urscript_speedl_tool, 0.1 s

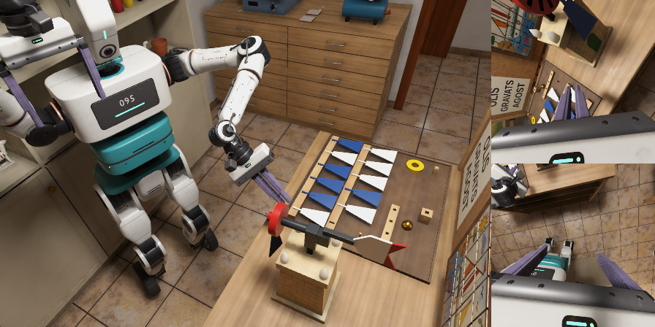R -408 372 597, 0 100 0, -75 0 -66, 128. L 55 732 605, 61 72 -33, -78 60 -15, 9. Base. Camera 888, -5 69 72, 100 8 0

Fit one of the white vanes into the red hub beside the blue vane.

speedl(in_tool([0.000, 0.000, 0.000, 0.00, 0.00, 0.00]), a=5) # right
rq_move(0) # right
speedl(in_tool([-0.097, -0.066, 0.068, 0.01, 0.04, -1.58]), a=5) # left
rq_move(237) # left
set_base([0.000, 0.000, 0.00])
